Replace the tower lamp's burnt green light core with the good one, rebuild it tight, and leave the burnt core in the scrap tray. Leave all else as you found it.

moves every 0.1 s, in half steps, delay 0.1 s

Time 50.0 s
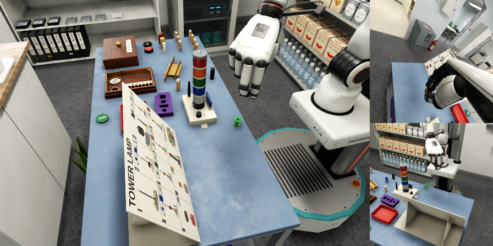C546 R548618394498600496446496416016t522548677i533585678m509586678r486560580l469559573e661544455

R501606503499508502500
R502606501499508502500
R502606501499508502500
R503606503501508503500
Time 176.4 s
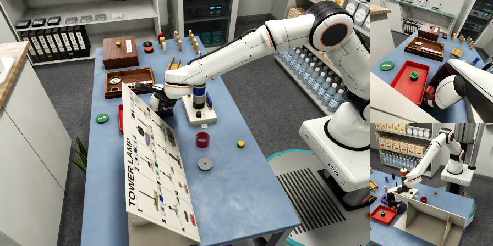C546 R464671427467594489491508599014t521542677i522592679m508562606r486557594l470556585e589570405

Rt500507498i500492498m501499495r500500496l501500496
R502492501t501509497i501491497
R502482501t501509498i501490498m500500495r500500496l501501496
R504470501i501491498m500500495r500500496l501501496
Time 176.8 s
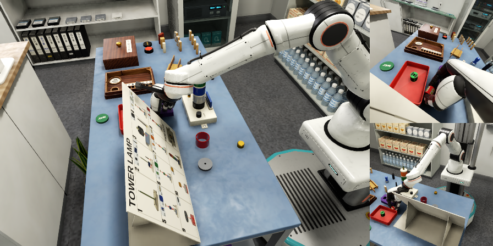C546 R464669427466594489491508599011t521543676i522591678m509561601r486557590l470556581e589570405

R508466501500498500500r500500496
R513460500498494499500m500500496r500501496l501501497
R518456502494492500500t502509498m500500496r500501496l500501497
R520458503494492500500
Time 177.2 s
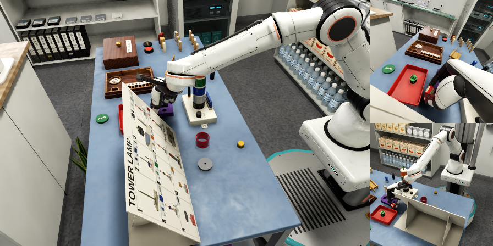C546 R467661427467593486488510599012t521543677i522591678m509562595r486558585l470557576e594565406

R516468502494494498500m500500496r499501496l500501497
R511480500496496499500
Rm500501497r499501497l500501498
R502496501
